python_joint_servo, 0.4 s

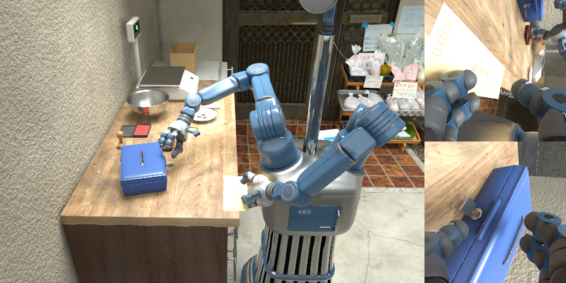R joints 7 -82 -80 125 -36 37 -63, -22 -545 98, 75 -36 -56, 48 -28 83, 58, tips 0 -41 116, 15 40 117, -15 40 117. L joints -23 65 19 111 51 40 32, 185 -251 59, -65 -63 -43, -36 -24 90, 35, tips 0 29 115, 15 -29 117, -15 -29 117. Torso joints 217. Camera 1210 -330 853, -86 -4 -51, -3 100 -1
right.servo_j([0.120, -1.433, -1.394, 2.173, -0.633, 0.651, -1.108])
right.gripper.move(0.058)
right.move_thumb(0.000, -0.041, 0.116)
right.move_index(0.015, 0.040, 0.117)
right.move_middle(-0.015, 0.040, 0.117)
left.servo_j([-0.400, 1.141, 0.326, 1.932, 0.897, 0.698, 0.566])
left.gripper.move(0.035)
left.move_thumb(0.000, 0.029, 0.115)
left.move_index(0.015, -0.029, 0.117)
left.move_middle(-0.015, -0.029, 0.117)
torso.move(0.217)

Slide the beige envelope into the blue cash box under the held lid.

right.servo_j([0.129, -1.413, -1.410, 2.167, -0.620, 0.645, -1.166])
right.gripper.move(0.051)
right.move_thumb(0.000, -0.037, 0.116)
right.move_index(0.015, 0.037, 0.117)
right.move_middle(-0.015, 0.037, 0.117)
left.servo_j([-0.063, 1.192, 0.513, 2.180, 1.256, 0.441, 0.151])
left.move_thumb(0.000, 0.030, 0.115)
left.move_index(0.015, -0.028, 0.117)
left.move_middle(-0.015, -0.028, 0.117)
torso.move(0.216)
